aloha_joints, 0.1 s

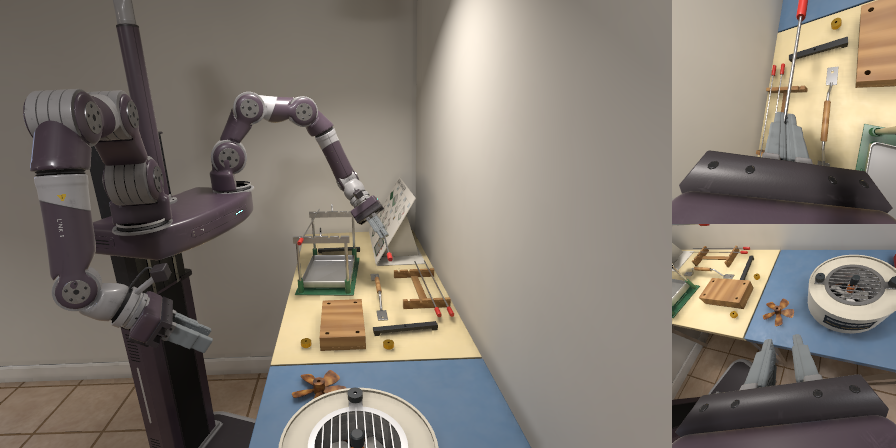R joints 64 24 53 92 -112 -53 -167, 330 -359 218, 58 50 -64, 65 -76 0, 26. L joints 33 29 56 72 92 39 -19, 516 318 203, 62 -35 -70, -78 -25 -57, 4. Torso joints 853. Base. Camera 800 -876 631, -33 89 -30, 94 33 -5
[0.579, 0.505, 0.969, 1.259, 1.609, 0.680, -0.336, 0.04, 1.113, 0.421, 0.931, 1.598, -1.960, -0.933, -2.911, 0.28, 0.853, 0.000, 0.000, 0.000]

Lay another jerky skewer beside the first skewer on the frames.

[0.623, 0.310, 0.990, 1.437, 1.541, 0.711, -0.323, 0.00, 1.112, 0.420, 0.931, 1.598, -1.959, -0.932, -2.911, 0.28, 0.853, 0.000, 0.000, 0.000]
